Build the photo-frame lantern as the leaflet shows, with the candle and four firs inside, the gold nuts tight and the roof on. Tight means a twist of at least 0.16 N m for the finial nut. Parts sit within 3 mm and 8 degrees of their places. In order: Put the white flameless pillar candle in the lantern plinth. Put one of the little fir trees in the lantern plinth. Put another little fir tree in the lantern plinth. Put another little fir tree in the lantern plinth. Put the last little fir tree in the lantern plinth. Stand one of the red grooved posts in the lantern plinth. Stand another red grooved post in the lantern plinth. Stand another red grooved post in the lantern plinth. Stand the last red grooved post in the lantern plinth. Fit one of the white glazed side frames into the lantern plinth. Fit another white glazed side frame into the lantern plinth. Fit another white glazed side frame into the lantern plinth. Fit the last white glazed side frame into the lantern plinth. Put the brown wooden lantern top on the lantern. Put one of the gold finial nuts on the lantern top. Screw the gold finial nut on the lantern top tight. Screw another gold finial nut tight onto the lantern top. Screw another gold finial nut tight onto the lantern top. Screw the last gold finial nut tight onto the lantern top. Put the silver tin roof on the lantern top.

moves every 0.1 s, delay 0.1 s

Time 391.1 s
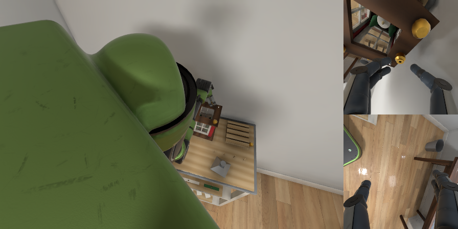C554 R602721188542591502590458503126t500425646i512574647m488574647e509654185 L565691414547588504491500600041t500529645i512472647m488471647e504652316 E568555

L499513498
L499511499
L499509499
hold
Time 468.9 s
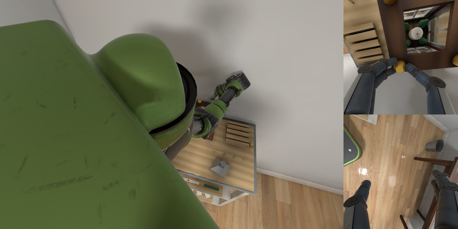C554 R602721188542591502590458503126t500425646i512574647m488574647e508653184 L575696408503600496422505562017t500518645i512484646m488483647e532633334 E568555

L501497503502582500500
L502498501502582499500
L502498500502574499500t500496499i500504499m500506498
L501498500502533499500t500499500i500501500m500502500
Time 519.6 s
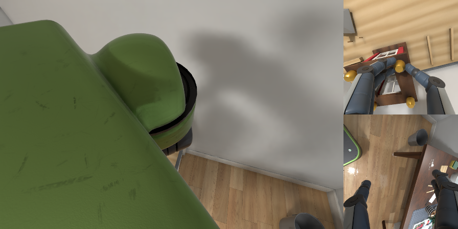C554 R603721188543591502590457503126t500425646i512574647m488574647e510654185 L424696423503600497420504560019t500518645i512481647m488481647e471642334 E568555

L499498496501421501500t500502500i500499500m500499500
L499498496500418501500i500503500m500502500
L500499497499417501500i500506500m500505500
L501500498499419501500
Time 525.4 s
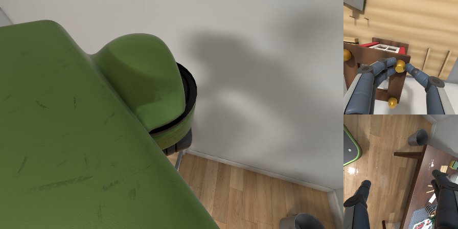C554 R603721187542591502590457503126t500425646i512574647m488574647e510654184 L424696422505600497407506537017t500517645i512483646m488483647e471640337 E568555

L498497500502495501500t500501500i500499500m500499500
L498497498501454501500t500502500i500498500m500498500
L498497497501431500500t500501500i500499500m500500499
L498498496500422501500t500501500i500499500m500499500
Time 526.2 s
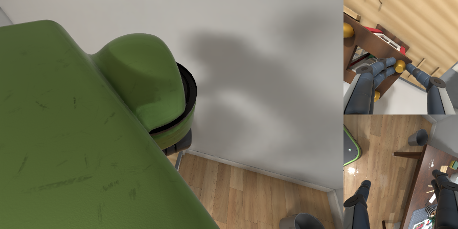C554 R603721188542591502590457503126t500425646i512574647m488574647e509654184 L424696422505600502404505473021t500519645i512482646m488481647e470634345 E568555

L501499497t500497499i500501499m500503499
L500497496499500501500t500493498i500503499m500505499
L498496496499535500500t500491497i500505498m500507498
L497496498499561499500t500494498i500505498m500505498
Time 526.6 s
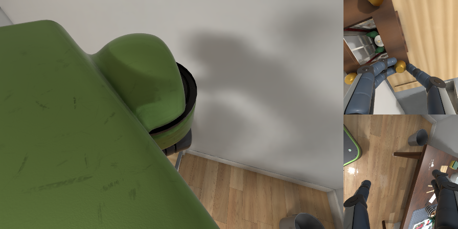C554 R603721187543591502590457503126t500425646i512574647m488574647e510654184 L424696421501600503431503428019t500519645i512483646m488482647e467625353 E568555

L497497499499575500500t500496498
L497497501500580500500t500496499
L498497502501582501500t500495498i500506498m500506498
L499498502501582501500t500494498
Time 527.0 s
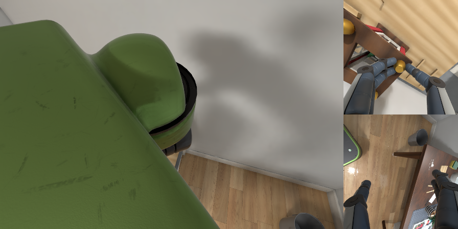C554 R603721187542591502590458503126t500425646i512574647m488574647e510654184 L424696422505600500401505489017t500517645i512483646m488483646e470635343 E568555

L500498501502580501500i500506498
L500498501502550501500t500497499i500503499m500503499
L498497500502504501500t500501500i500499500m500499500
L498497499501461501500t500502500i500498500m500498500
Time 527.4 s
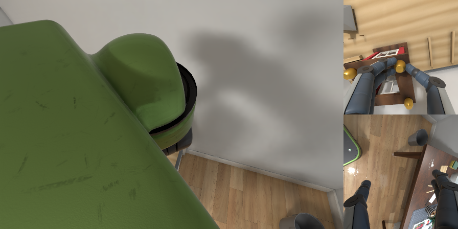C554 R603721188543591502590457503126t500425646i512574647m488574647e510654184 L424696422504600496425505566017t500518645i512483646m488483646e471642334 E568555

L498497498501434500500t500503500i500497500m500497500
L498498497501423501500t500501500i500499500m500500499
L499498496500419501500t500502500i500497500m500498500
L500499496499418501500t500497501i500505500m500504500
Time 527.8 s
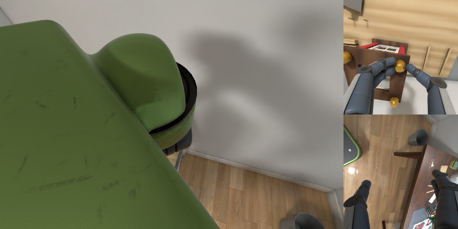C554 R603721188542591502590457503126t500425646i512574647m488574647e509654184 L424696422505600500402505520023t500520645i512480646m488480646e471639339 E568555

L502500497499418501500
L502500498499431501500i500505500
L502499498498456501500t500499500i500501500m500501500
L500498497499491500500t500495498i500502499m500501499
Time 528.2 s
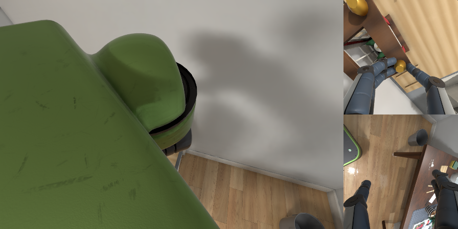C554 R603721187542591502590457503126t500425646i512574647m488574647e510654184 L424696422503600504421505439019t500519646i512483647m488483647e467628351 E568555

L498497496499529500500t500492496i500504498m500503498
L497497497500557500500t500491496i500506498m500505498
L497497499500573500500i500507497
L498497500500579501500i500509497m500506498
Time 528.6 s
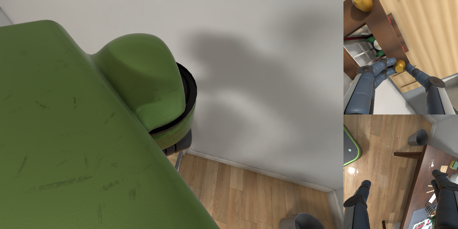C554 R603721187543591502590457503126t500425646i512574647m488574647e510654184 L424696421503600503416504446017t500517644i512482647m488483646e468629349 E568555

L498497501500581501500t500494498
L499498501501582501500
L500499501501581501500
L500498500502558501500t500496499i500504499m500503499
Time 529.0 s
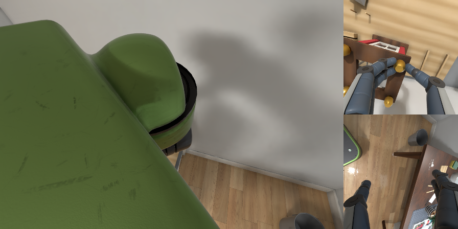C554 R603721187542591502590458503126t500425646i512574647m488574647e510654184 L424696422505600498404505529017t500517644i512482646m488483646e471639338 E568555

L499498500502513501500t500499500i500501500m500501500
L498497499501469501500t500501500i500499500m500499500
L498498498501439500500t500502500i500497500m500497500
L498498497500425501500t500500499i500499500m500500499
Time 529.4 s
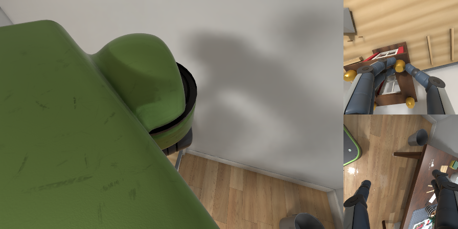C554 R603721188542591502590457503126t500425646i512574647m488574647e510654185 L424696423504600498419504559019t500518645i512482647m488482646e471641335 E568555

L499498496500420501500t500501500i500499500m500499500
L500498496500418501500t500497501i500506500m500504501
L501499497499417501500t500502501m500499501
L502500498499427501500
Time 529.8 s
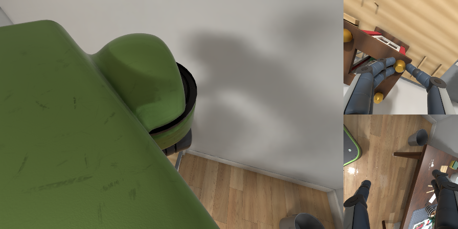C554 R603721188542591502590457503126t500425646i512574647m488574647e509654184 L424696422505600502402505481021t500519645i512481647m488481646e470635344 E568555

L501500498498450501500t500498499i500501499m500502499
Lt500492497i500503498m500505498
Lt500490497i500506497m500507498
L501498498t500494498i500506498m500504499
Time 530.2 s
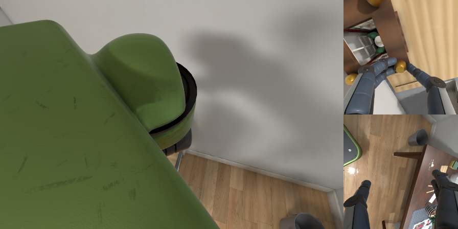C554 R603721187542591502590457503126t500425646i512574647m488574647e510654184 L424696422502600503432504427019t500519645i512483647m488482646e466624354 E568555

Lt500496499
hold
hold
L499497497500524500500i500505498
L497496497501548500500
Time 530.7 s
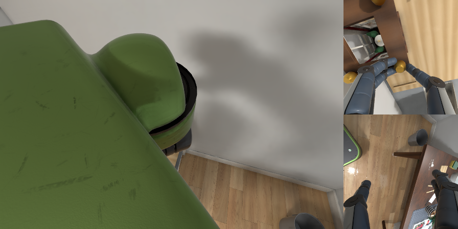C554 R603721187543591502590457503126t500425646i512574647m488574647e510654184 L425696421502600502434503425018t500518645i512483647m488483646e466623354 E568555

L497496497501569500500
L497496499500578501500
L497497501500581501500t500494498i500507498m500504499
L498498502500582501500t500493498m500505498
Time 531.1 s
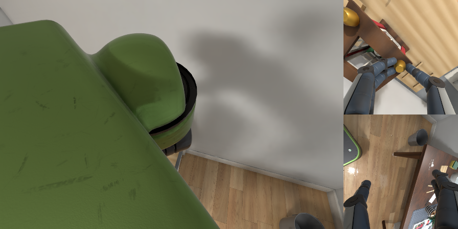C554 R603721187542591502590458503126t500425646i512574647m488574647e509654184 L424696421505600501403505475018t500518645i512483647m488483646e470634344 E568555

L499499502501581501500
L500499501502574501500t500494498i500506498
L499499501502536501500t500498499i500502499m500502499
L498498500502490501500t500501500i500499500m500499500
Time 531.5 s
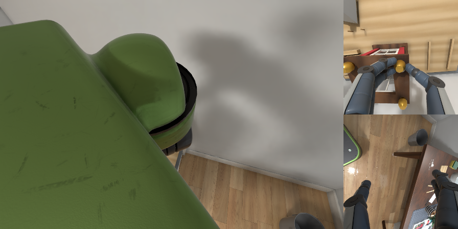C554 R603721188542591502590457503126t500425646i512574647m488574647e510654184 L424696422504600496418505557017t500517645i512483647m488483646e471641335 E568555

L498498499501450500500t500502500i500498500m500498500
L498498498501429500500t500501500i500500499m500501500
L498498497501421501500t500502500i500499500m500499500
L499498495500419502500t500498500
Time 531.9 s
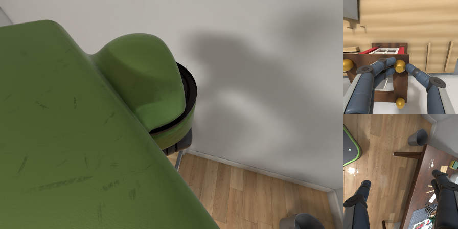C554 R603721188542591502590457503126t500425646i512574647m488574647e509654185 L424696422505600499406505535021t500519645i512481647m488481646e471640337 E568555

L501499496500418501500t500496500
L502500497499419501500
L502500498499437501500t500501500i500502500m500501500
L502499498498464501500t500497499i500504499m500503499
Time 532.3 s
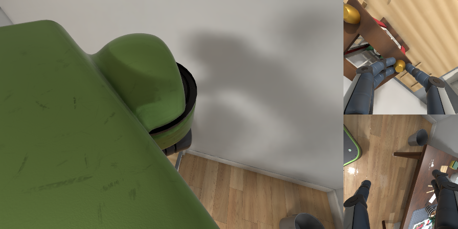C554 R603721188542591502590457503126t500425646i512574647m488574647e509654184 L424696422504600504413505451020t500518645i512481647m488480646e468630348 E568555

L501498497498503500500t500493497i500507498m500506498
L499497496499538500500t500494498i500504499m500504499
L497496497500563500500t500497499i500502499m500501500
L497496499500576500500t500497499i500503499
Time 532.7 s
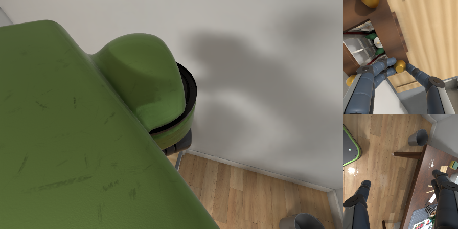C554 R603721187543590502590457503126t500425646i512574647m488574647e510654184 L424696421503600503423504436018t500518645i512482647m488483646e468627351 E568555

L497497501500581501500t500496499m500502500
L498498502500582501500t500495498i500504499m500504499
L499499502501581501500t500494498i500504499
L501500501502579501500
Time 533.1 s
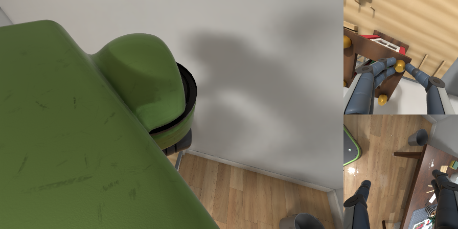C554 R603721187542591502590458503126t500425646i512574647m488574647e510654184 L424696422505600499401505514018t500518645i512482646m488482646e471638340 E568555

L500499501502546501500t500498499i500502499m500502499
L499499500502500501500t500501500i500499500m500499500
L498498499501457501500t500502500i500498500m500498500
L498498498501432500500t500501500i500499500m500499500
